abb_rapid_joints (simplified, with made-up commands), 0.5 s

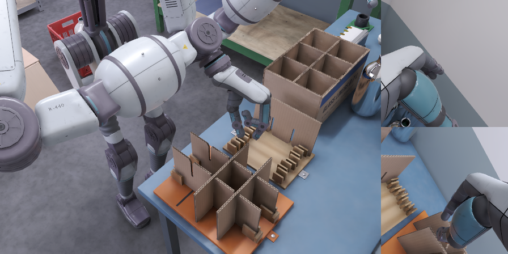R joints 68 31 -88 122 9 -88 58, 559 30 927, 27 -25 -93, 89 44 13, 6, tips 21 40 153, 24 77 155, 9 55 93. L joints 22 -3 28 133 0 -67 63, 627 443 1160, 89 -21 -40, -26 -96 -9, 119, tips 21 13 152, 30 -130 154, 6 -130 154. Torso joints 550. Camera 930 -455 1603, -53 43 -74, 67 74 -5
T_ROB_R: MoveAbsJ [68.1,30.9,-88.5,122.5,9.5,-88.0,58.5], v10, fine, tool0;
T_ROB_R: g_MoveTo 5.8;
T_ROB_R: Set_thumb [20.8,39.6,152.9];
T_ROB_R: Set_index [23.7,76.9,154.7];
T_ROB_R: Set_middle [8.8,54.6,93.0];
T_ROB_L: MoveAbsJ [22.1,-3.3,28.2,133.2,-0.2,-66.7,63.0], v10, fine, tool0;
T_ROB_L: g_MoveTo 119.0;
T_ROB_L: Set_thumb [21.4,13.5,151.9];
T_ROB_L: Set_index [29.9,-129.6,153.6];
T_ROB_L: Set_middle [5.8,-130.1,154.5];
Set_torso [550.1];

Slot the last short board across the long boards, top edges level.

T_ROB_R: MoveAbsJ [71.9,29.3,-91.9,120.0,14.8,-70.1,45.7], v150, fine, tool0;
T_ROB_R: g_MoveTo 6.2;
T_ROB_R: Set_thumb [21.2,39.4,153.0];
T_ROB_R: Set_index [23.7,76.8,154.7];
T_ROB_R: Set_middle [8.8,54.6,92.8];
T_ROB_L: MoveAbsJ [22.0,-3.2,28.2,133.2,-0.2,-66.7,63.0], v10, fine, tool0;
